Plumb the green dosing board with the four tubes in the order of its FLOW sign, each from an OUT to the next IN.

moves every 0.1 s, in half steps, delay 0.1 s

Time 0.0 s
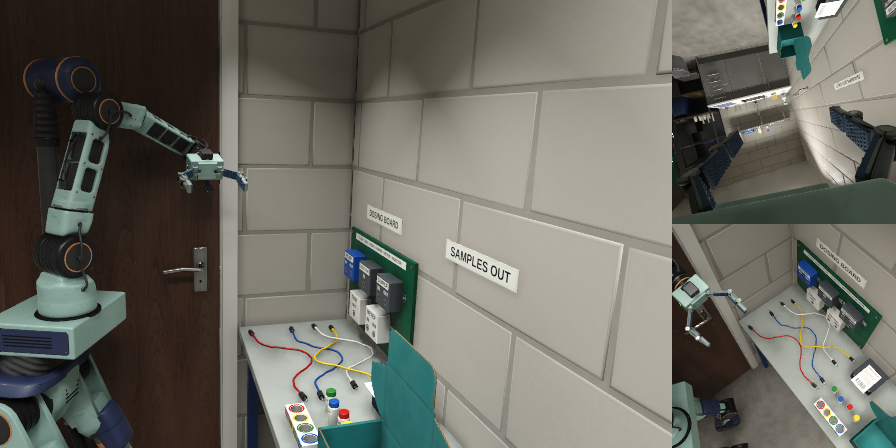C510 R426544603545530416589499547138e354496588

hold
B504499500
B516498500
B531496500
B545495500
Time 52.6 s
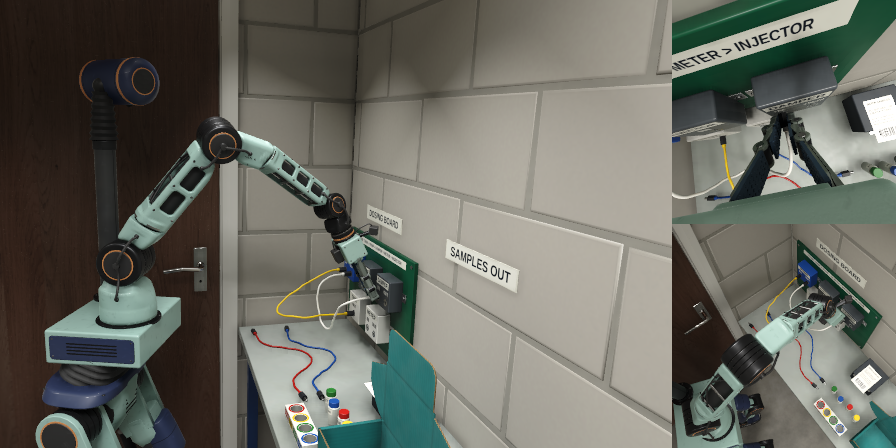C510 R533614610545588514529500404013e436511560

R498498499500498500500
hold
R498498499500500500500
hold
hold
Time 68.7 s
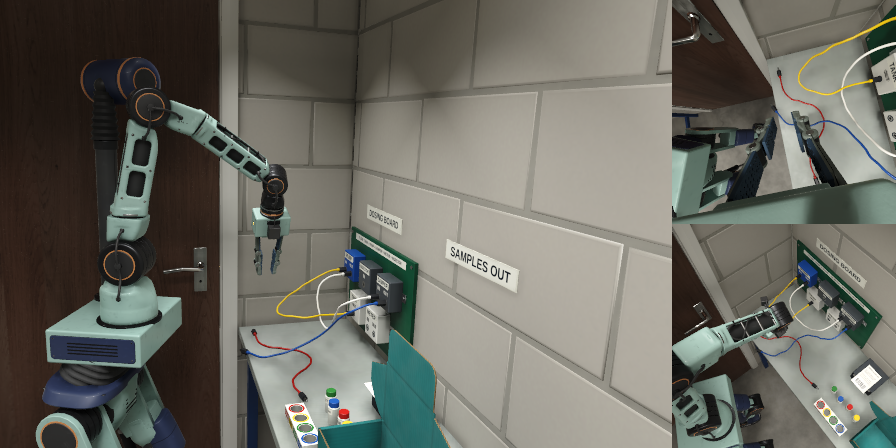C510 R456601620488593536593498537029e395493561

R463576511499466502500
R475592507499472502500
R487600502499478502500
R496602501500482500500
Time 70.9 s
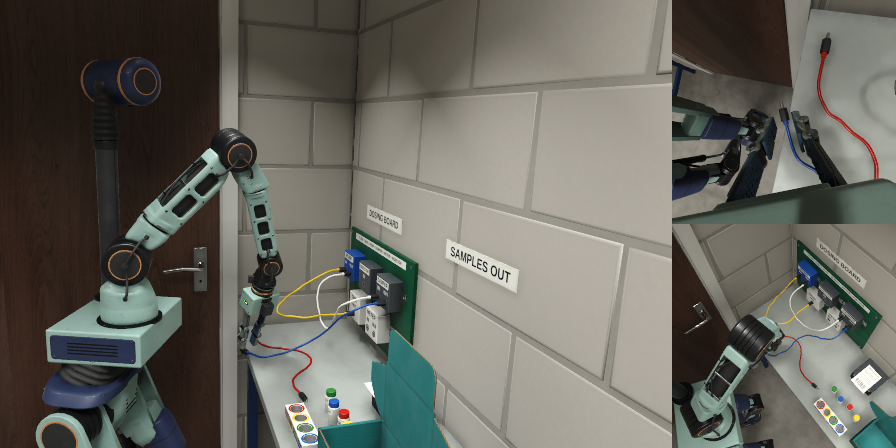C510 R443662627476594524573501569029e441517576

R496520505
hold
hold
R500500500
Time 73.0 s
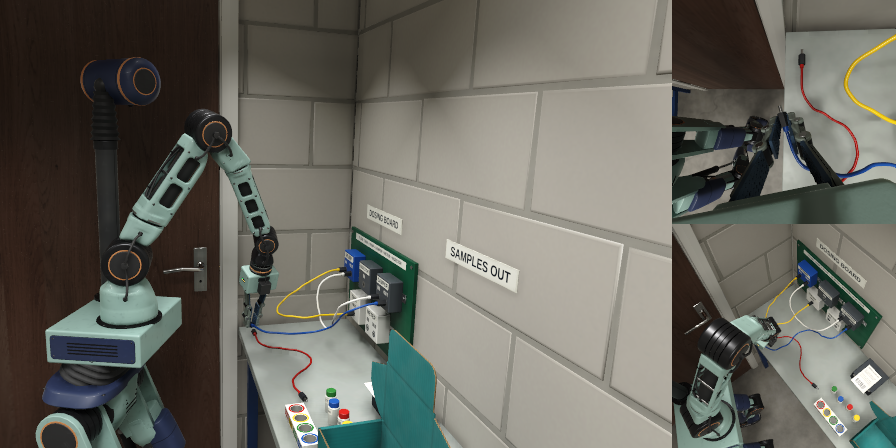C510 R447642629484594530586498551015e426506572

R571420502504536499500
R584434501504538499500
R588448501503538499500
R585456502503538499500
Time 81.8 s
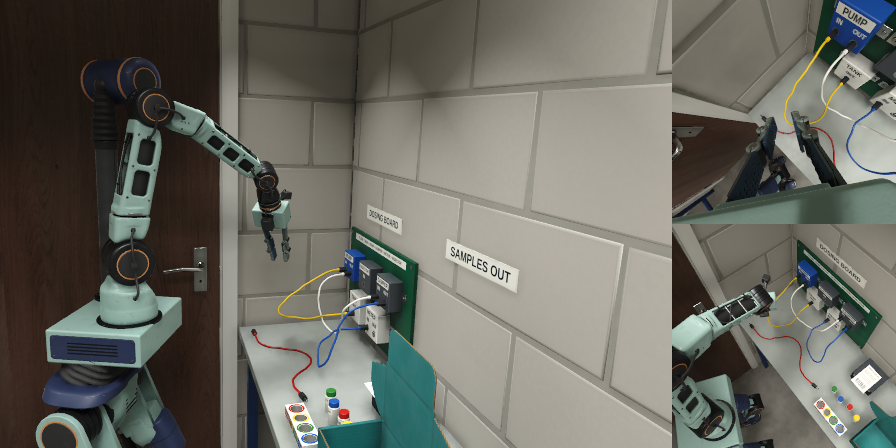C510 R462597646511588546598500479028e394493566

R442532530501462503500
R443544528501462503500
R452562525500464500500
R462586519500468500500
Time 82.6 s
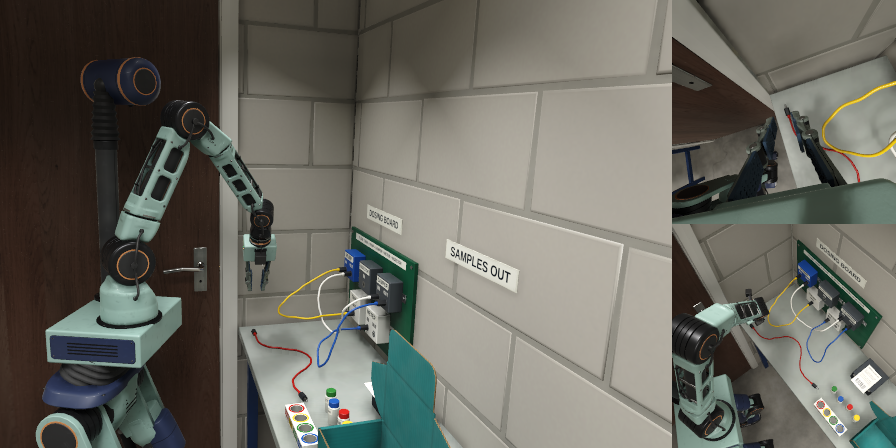C510 R445628655488588546597500525029e411500578

R498604508500490500500
R495598517
R494580519501498498500
R495556515
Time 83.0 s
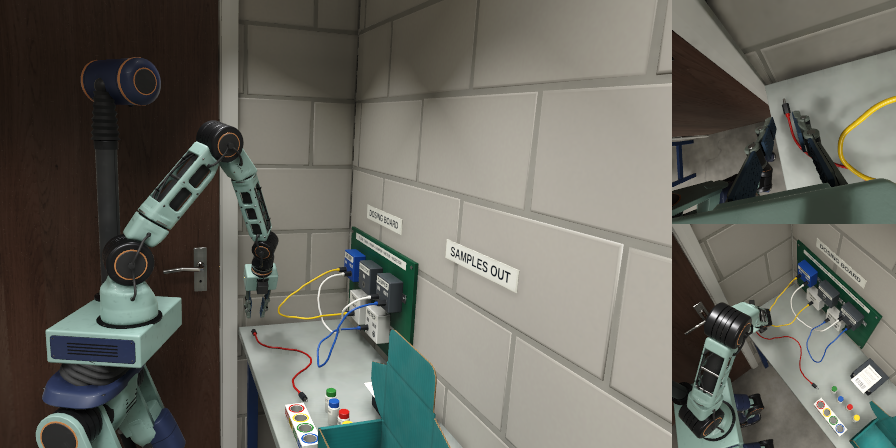C510 R444651657485588545595501530032e430512586

R497532510
R499512504
hold
hold
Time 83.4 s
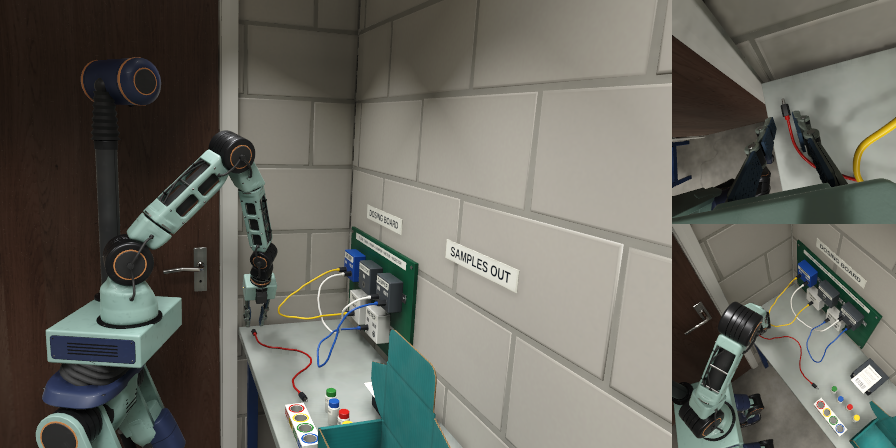C510 R444657659486588545595500531031e437518588

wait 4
R502500501
hold
hold
hold
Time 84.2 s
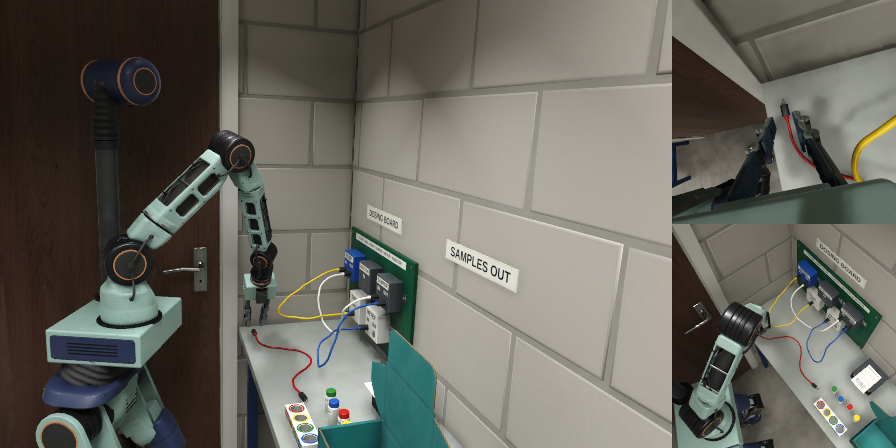C510 R444657659486588545595500530032e437518588

R499514508
R499528516
R499540523
R497540524
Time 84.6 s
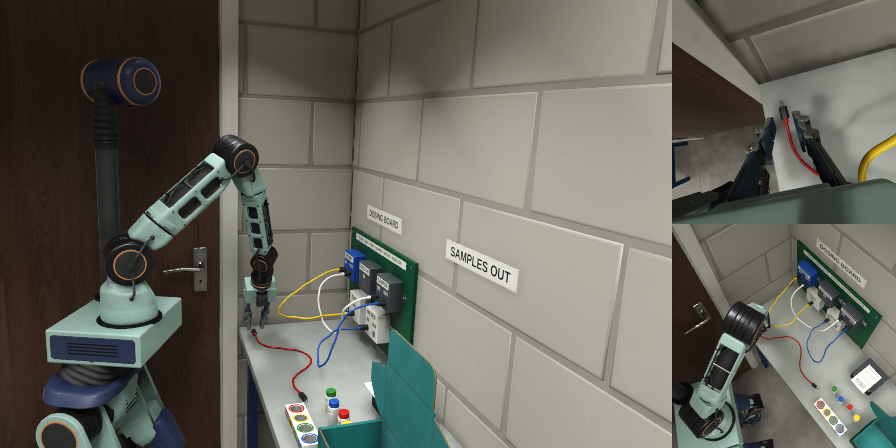C510 R444661661486588545595500531032e439521589

R496530520500502500500
R496518511
R499508504
hold
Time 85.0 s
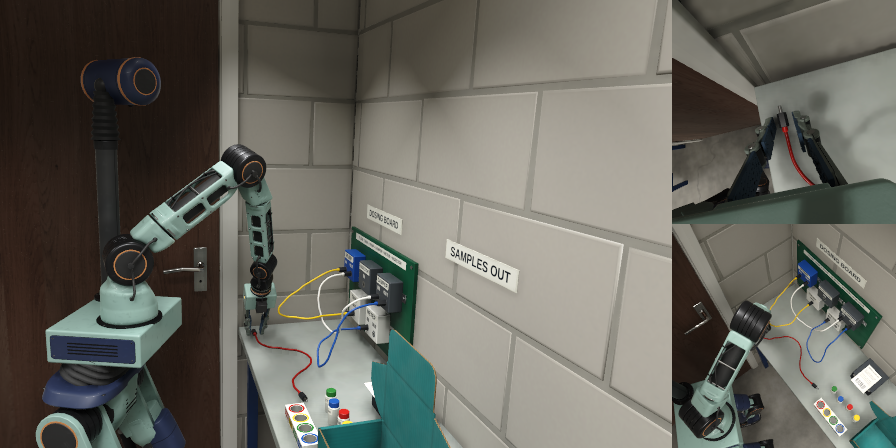C510 R443667665486588545595500530032e444527592

hold
hold
R500500500500500500468
hold
hold
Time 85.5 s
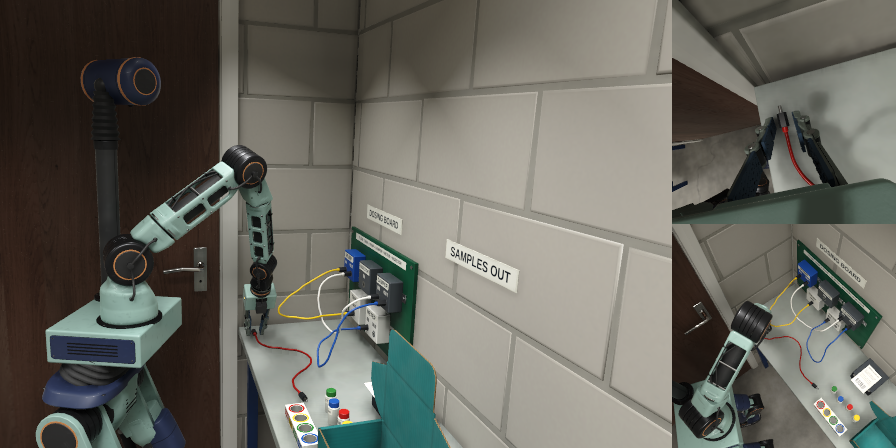C510 R443667665486588545596500530030e444528592

hold
hold
hold
hold
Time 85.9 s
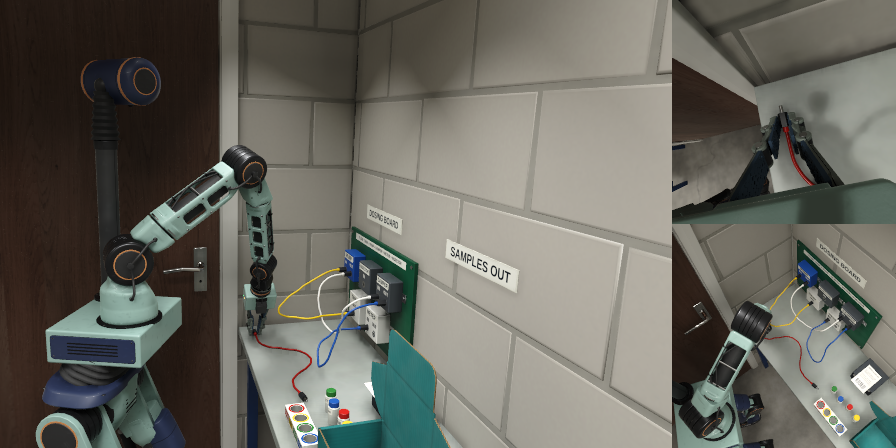C510 R443667665486588545595500530015e444528592

hold
R500474500e473474506
R500444500e448450506
R501416498e424430501
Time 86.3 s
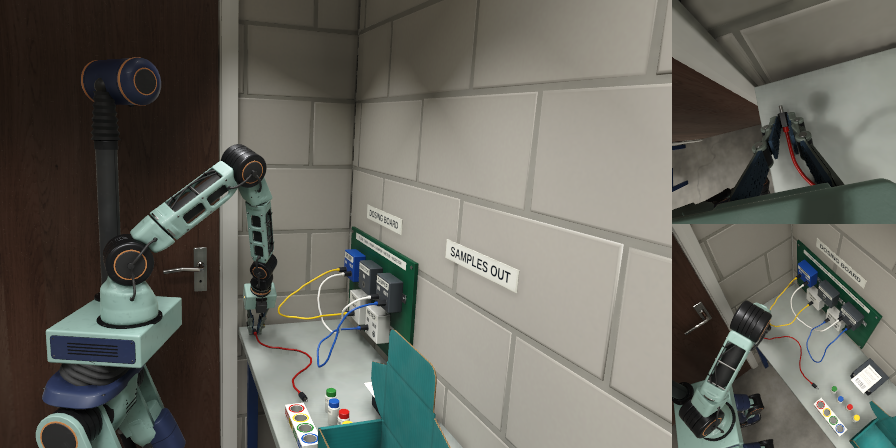C510 R443665665486588545595500530015e442526592

R501400498500502500500e412426493
R500392500500506500500
R500390500500510500500
R502392501497516501500
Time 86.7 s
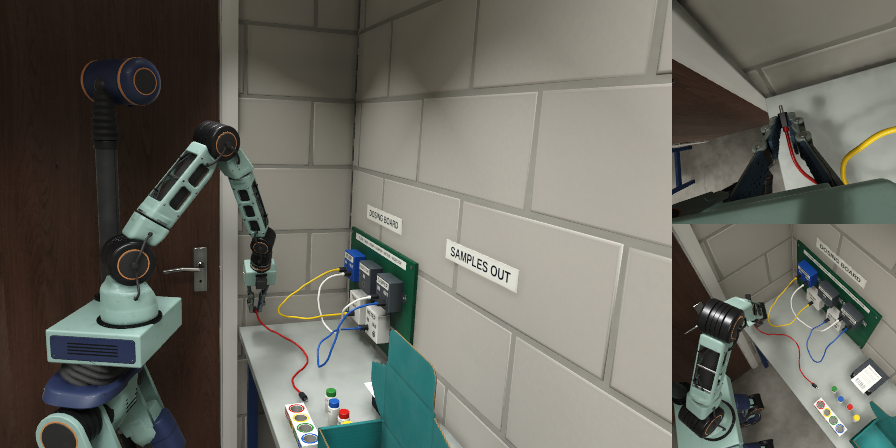C510 R443644665487588546596499528015e424510590

R504394499497520501500
R515396500500526500500
R525402500500530500500
R539424498500534500500
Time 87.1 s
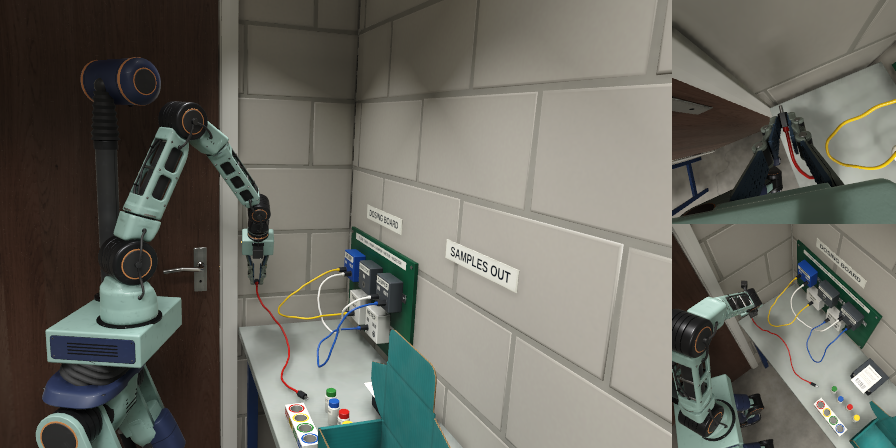C510 R445620665494588547599500513015e406499582

R551444497500538500500
R558464497500540500500
R563476495500540500500
R564484491500538500500
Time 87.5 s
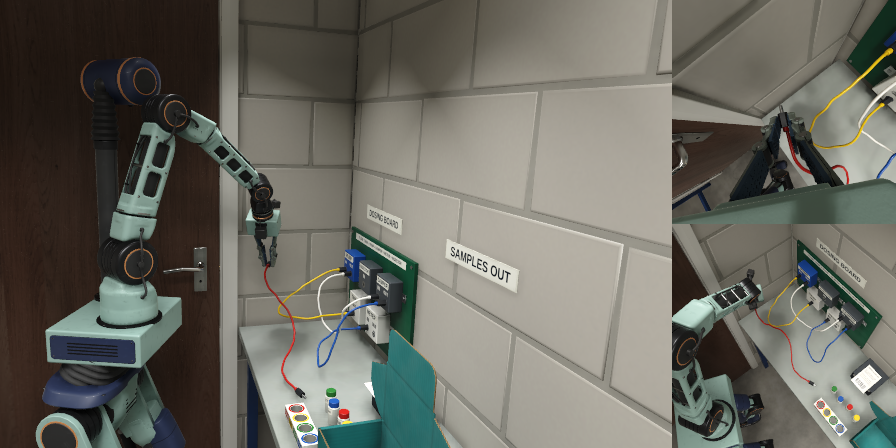C510 R455607664507588547599500485015e399496577

R567486488501538498500
R567488481501538498500
R569486476500538500500
R569486467500538500500
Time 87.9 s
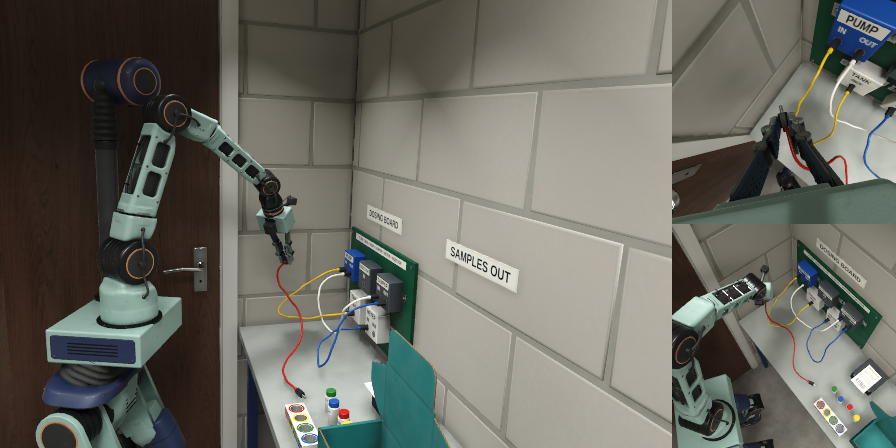C510 R469603661520588543590500457015e400497579

R571488462500540500500e497504516
R573488456498540499500
R572488454499538497500
R575490448499538497500
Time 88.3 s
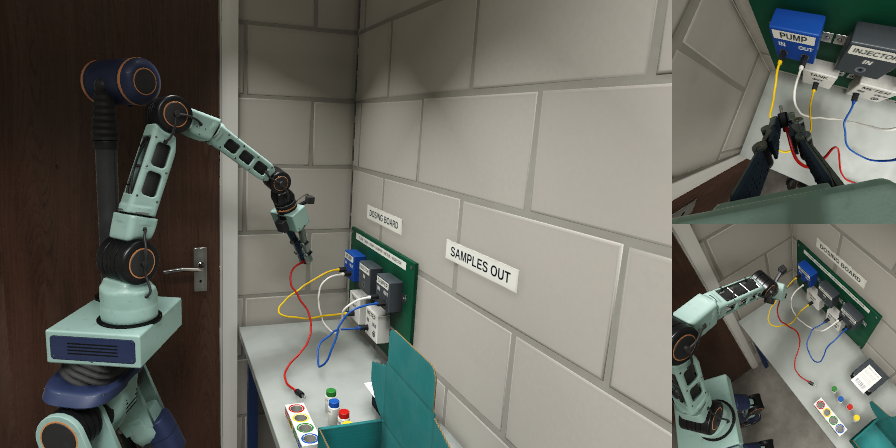C510 R485600653531588535574501433015e400498581

R573496448500538500500
R572508454500538500500
R570524457501538498500
R562546469499534497500
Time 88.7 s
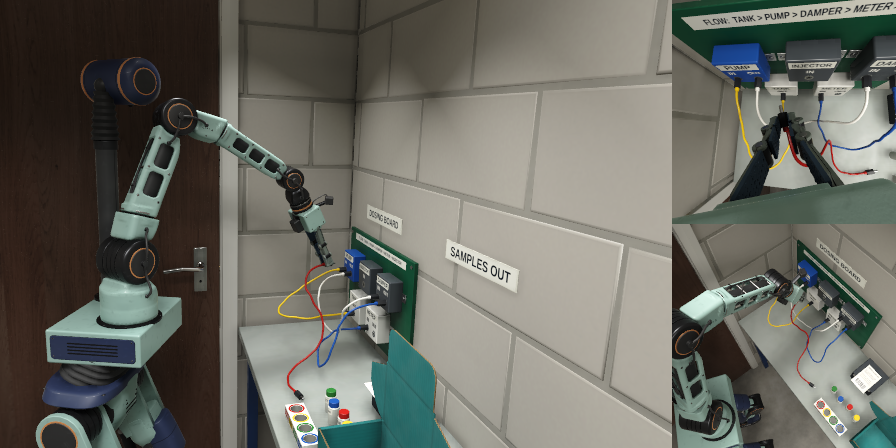C510 R501600642540588525552501415015e403500586

R552564481498530499500
R536558493500522500500
R517542499501512498500
R504518499
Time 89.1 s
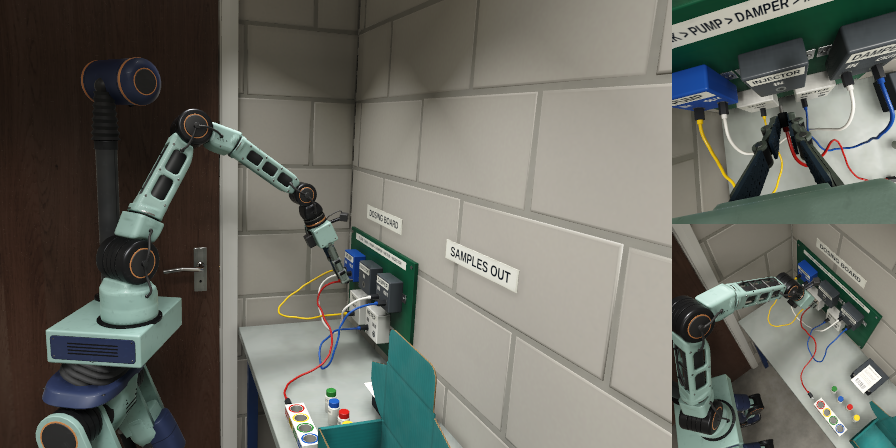C510 R512611637544588515532500405015e410506596

hold
R500500500
hold
hold
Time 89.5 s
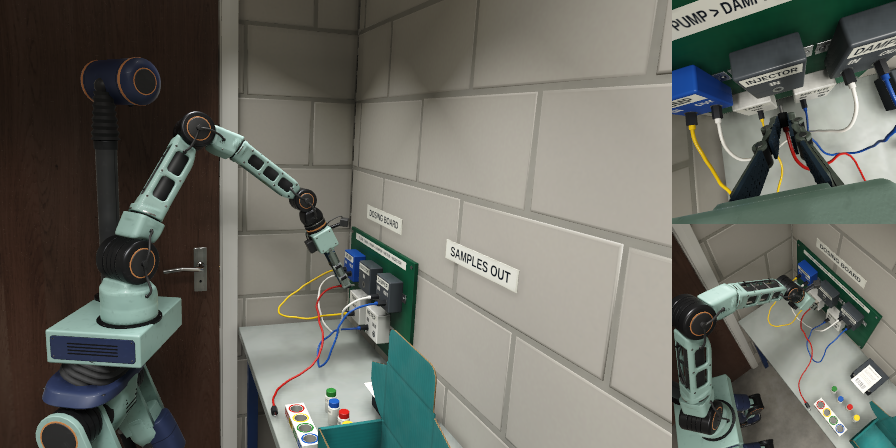C510 R513614637546588515530500405015e411507597

hold
hold
hold
R510498501499500502500
R522498503
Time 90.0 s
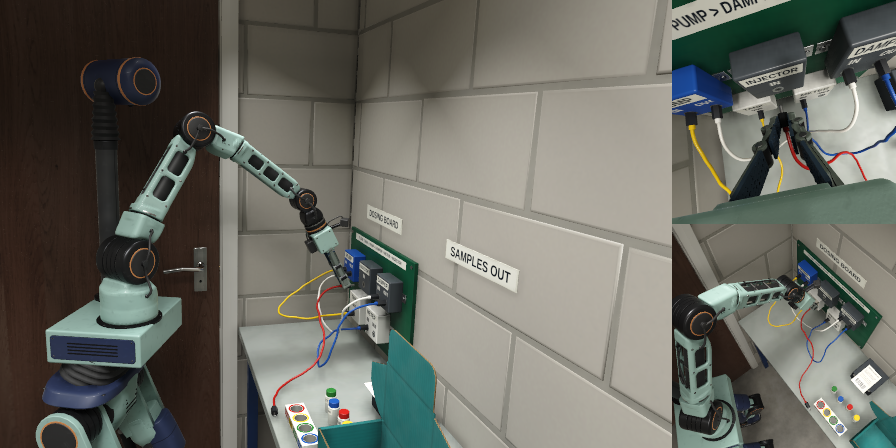C510 R513614637546588515530500405015e411507597

R528500505
R527500507
R525498506
R521500507
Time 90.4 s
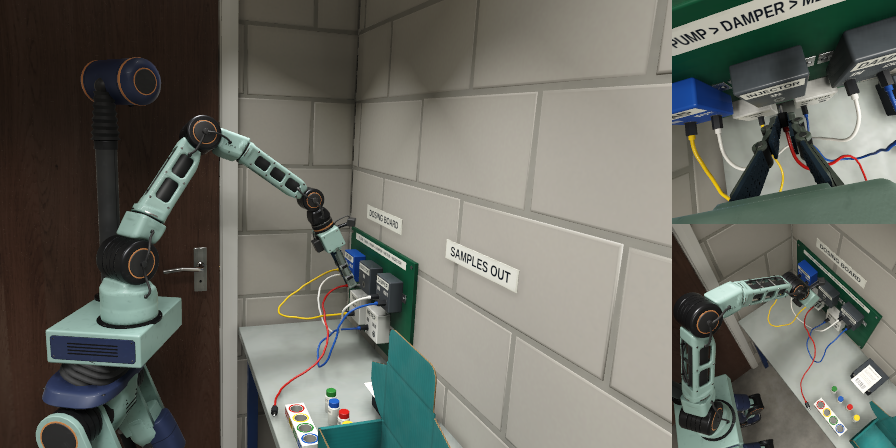C510 R518614638545588514530500405015e415510599

R521500507501500498500
R523498507502500494500
R529498509
R530498510502500492500
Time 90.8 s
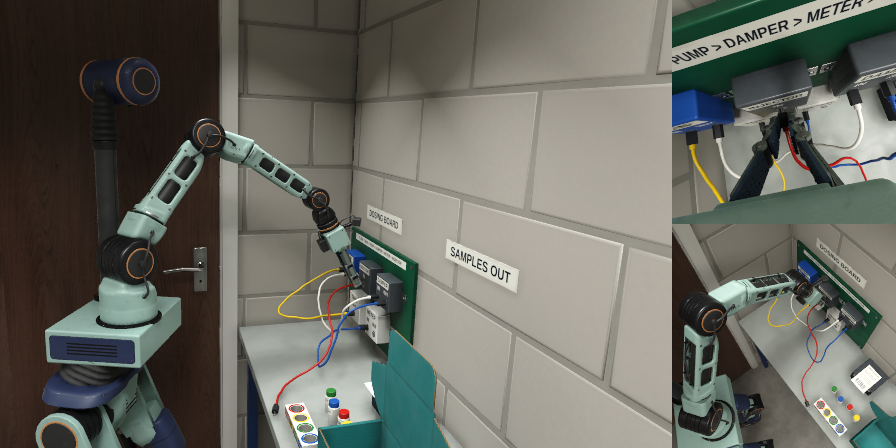C510 R522614639545588514530500405015e418512600

R538496512503500490500
R544496512504500489500
R539496510
R535496509
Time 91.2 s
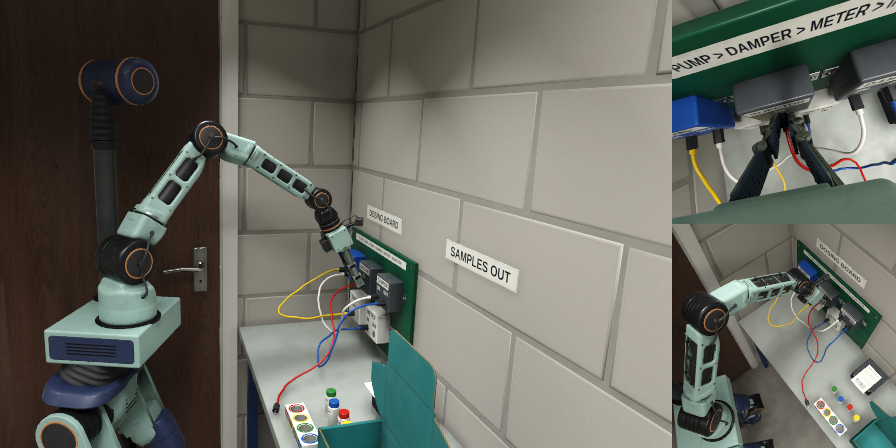C510 R524614640545588514530500405015e419513601

R523496507502500492500
R511498504501500496500
R506498502503500499500
R502500501
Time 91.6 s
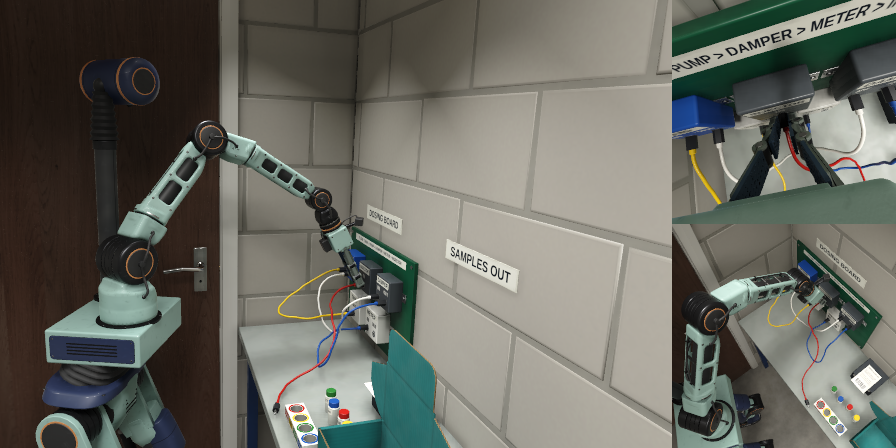C510 R524614640545588514530499405015e419513601

R502500501501500498500
hold
hold
R502500501500500500511
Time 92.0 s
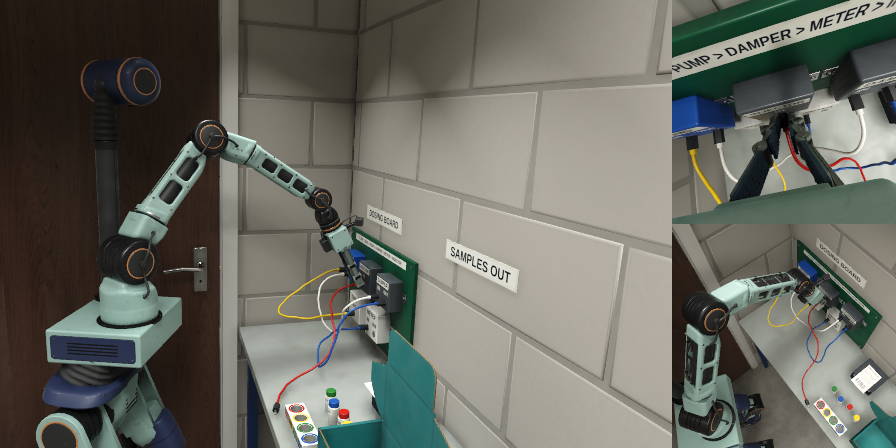C510 R524614640545588514530500405015e419512600

hold
hold
hold
R492488498
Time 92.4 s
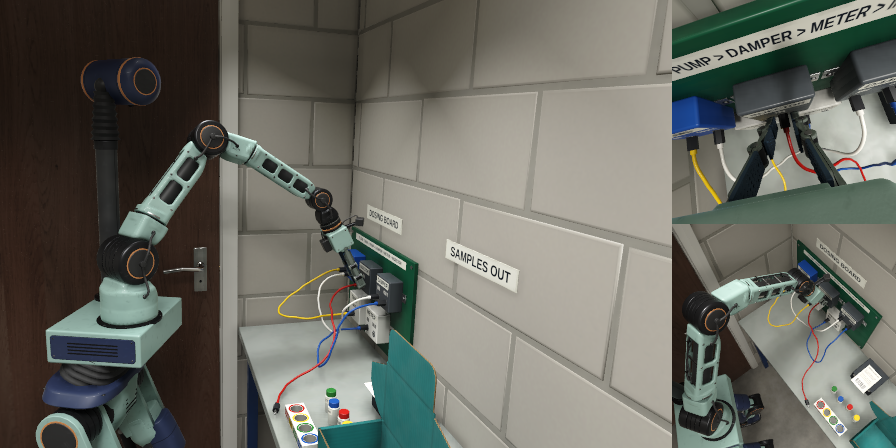C510 R524614640545588514530500405026e419513600

R483468495
R471448491500508500500e458476495
R464434488500518500500
R460440481498528499500
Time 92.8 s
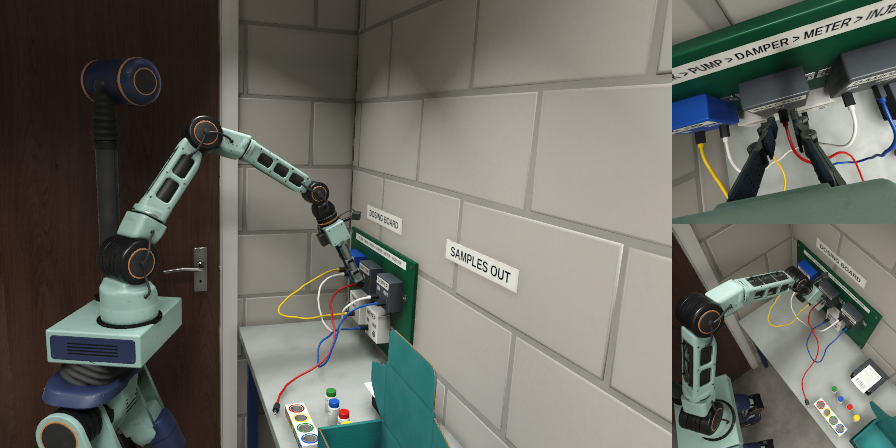C510 R520607638546588514528500404026e414509599

R462458467499534497500
R465478457499536497500
R466490449499538497500
R472494455501530498500e463498511
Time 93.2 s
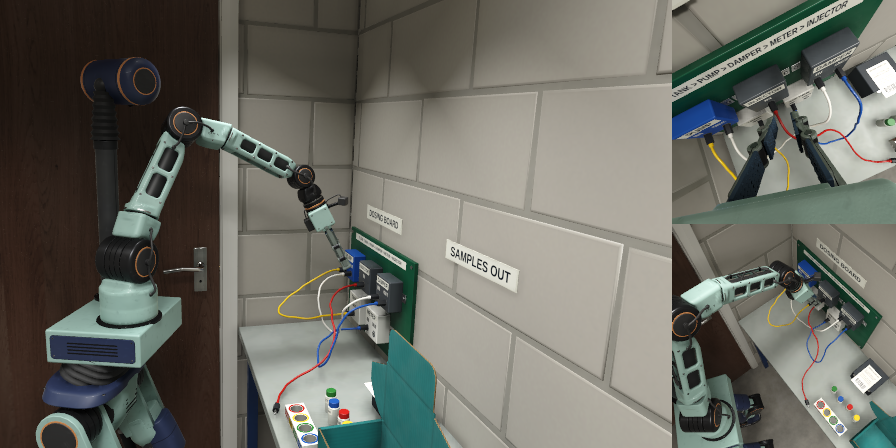C510 R512597632549587503505500400026e401505599

R486498479500514500500e477506518
R497502495e488510524
R495500488497508501500e487506515
R478498464498522499500e475500505
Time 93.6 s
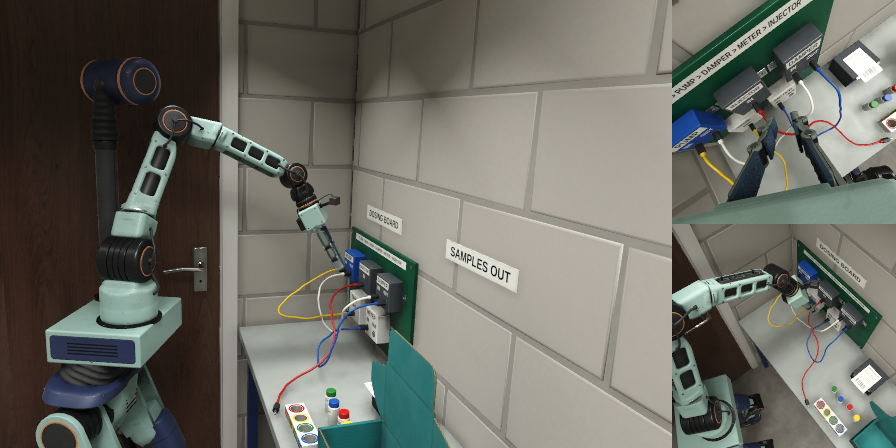C510 R508596626549587496492501400026e395505601

R466498443499534497500
R459500437501538498500
R461502437501538498500
R462502435499538497500
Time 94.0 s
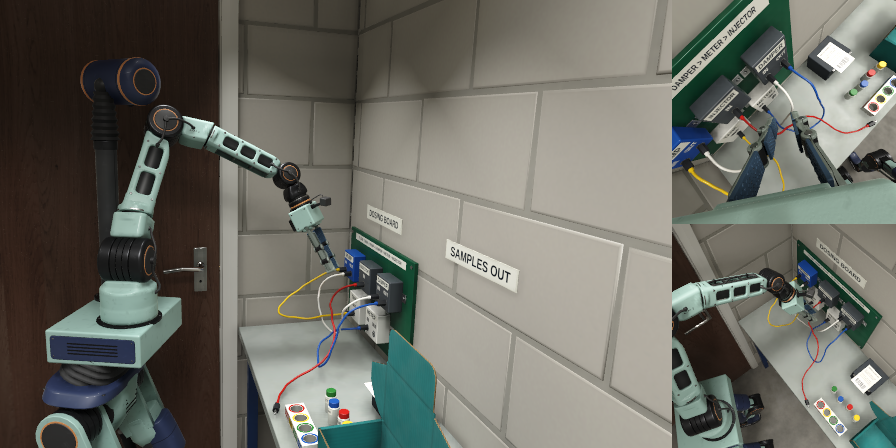C510 R502596616548586486470501404026e389505602

R462502435498538499500
R462500435498538499500
R461500437499538497500
R459500437499538497500
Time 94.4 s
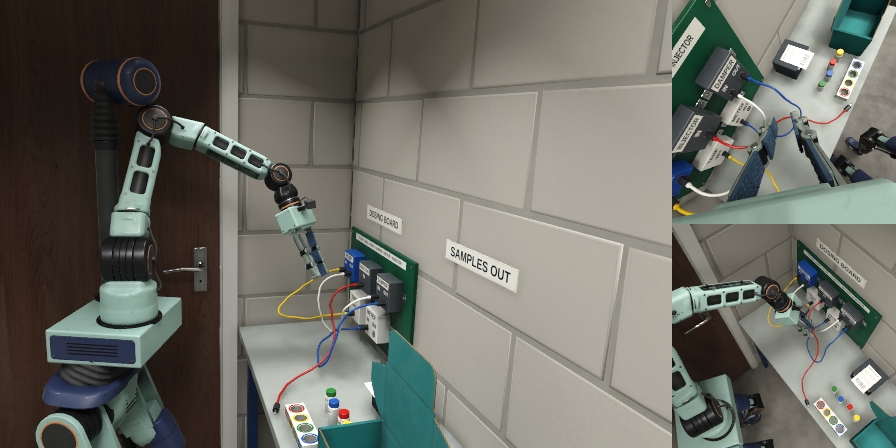C510 R494596602544586473445502417026e382505604

R459500437498538499500
R463502438498538499500
R463506438498538499503
R461508439499538497500
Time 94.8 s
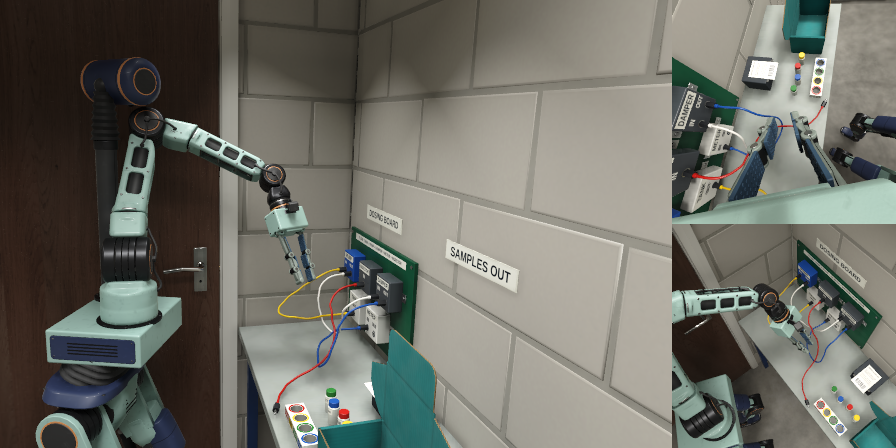C510 R485596588536585461423503436026e377507607

R463514440499538497500
R464522442498538499500
R466532443498538499500
R468544450501538498500
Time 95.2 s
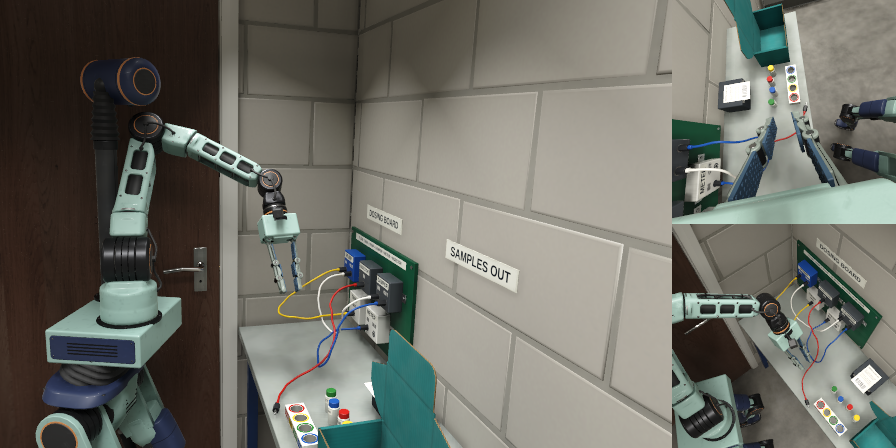C510 R477600574525584452408504461029e377511612

R472562457501536498500
R479584468499532497500
R486598479499526497500
R492604491501520498500
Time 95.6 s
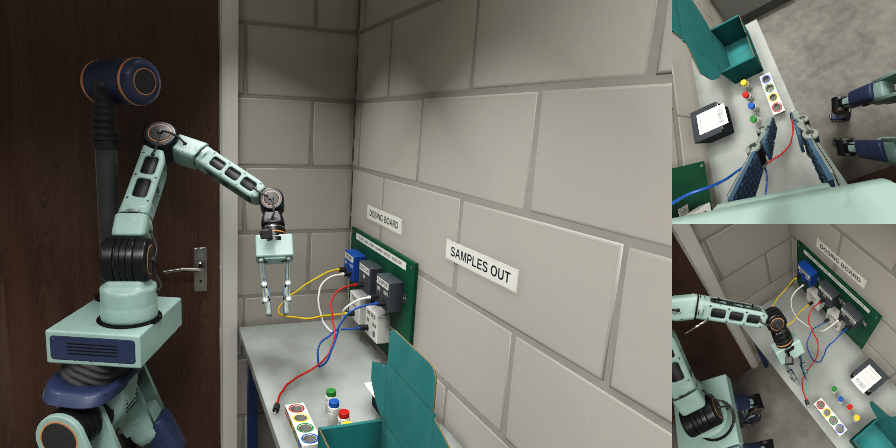C510 R471613565512584447401506487029e384518620

R499604497501514498500
R501604498501512498500
R501600492502510501500
R502598482502506501500
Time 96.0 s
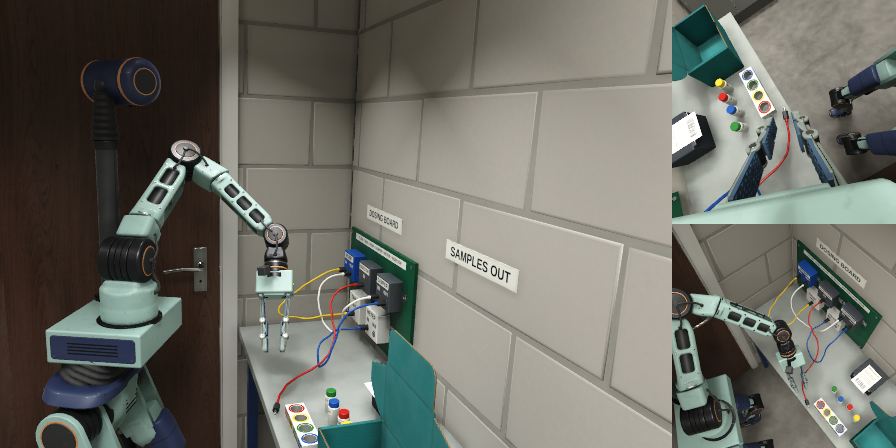C510 R470637563506584445400507500029e398530628

R501582477503502499500
R499558483
R499532489
R499514496
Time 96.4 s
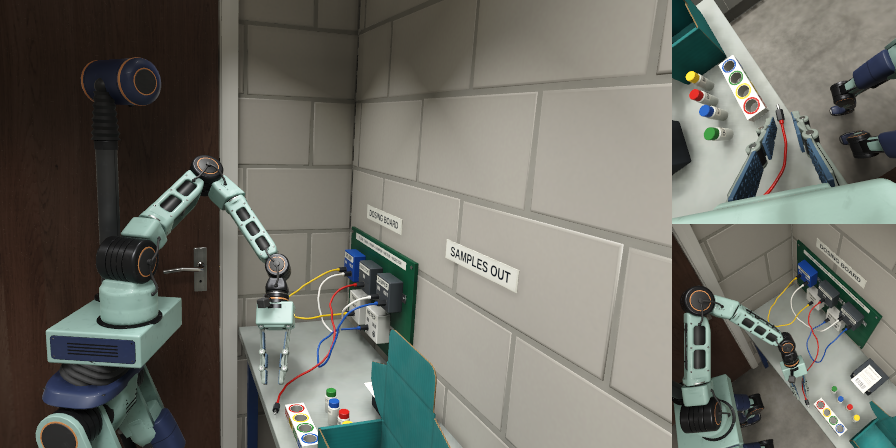C510 R470655559504584446400507503029e410539631

hold
R500498500
hold
hold
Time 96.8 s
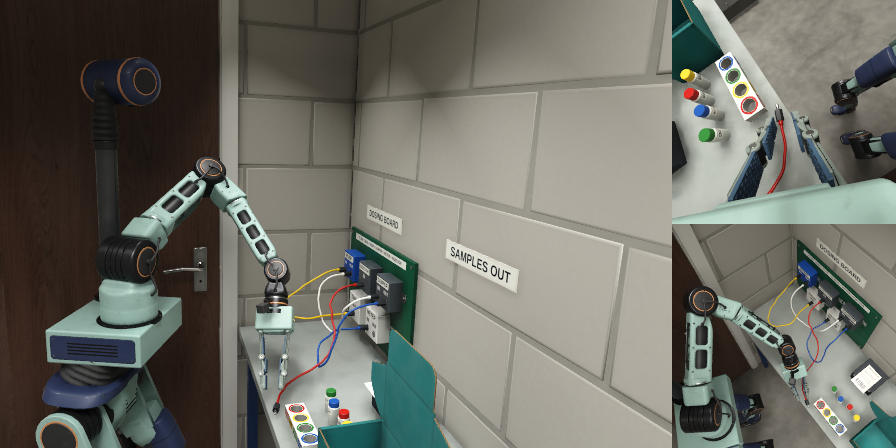C510 R470657558504584446400507503029e411540631

hold
R510510495505500506500
R520522490510498509500
R520534483510498509500
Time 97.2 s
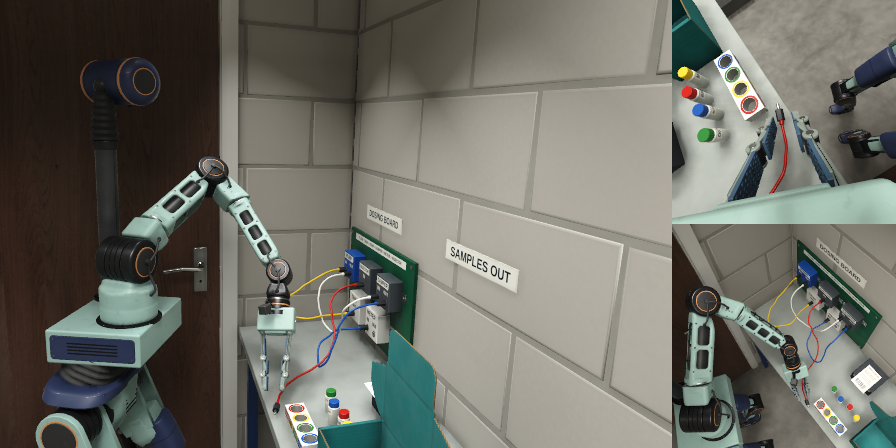C510 R472659557502585448400504503029e414539629

R510540480508500507500
R504534482
R501520490
R499508496
